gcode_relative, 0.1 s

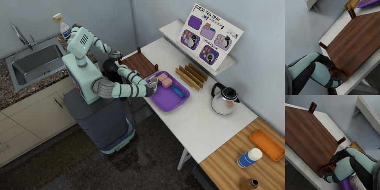R 387 -43 64, 0 0 -100, 100 -7 0, 36, tips 13 16 104, 18 63 105, 4 64 105. L 406 252 63, 0 0 -100, -100 7 0, 36, tips 13 -15 105, 17 -63 105, 3 -63 105. Base. Camera -116 -968 1318, 29 48 -83, 79 -61 -8

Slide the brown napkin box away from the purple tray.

T1 G91 G1 X0.0 Y0.0 Z0.0 A0.0 B0.0 C0.0 S29.0
T1 M100 (index) 0.0 -1.3 0.0
T1 M100 (middle) 0.0 -1.7 0.0
T2 G91 G1 X0.0 Y0.0 Z0.0 A0.0 B0.0 C0.0 S28.2
T2 M100 (thumb) 0.1 -1.6 0.0
T2 M100 (index) 0.0 1.8 0.0
T2 M100 (middle) 0.0 1.3 0.0
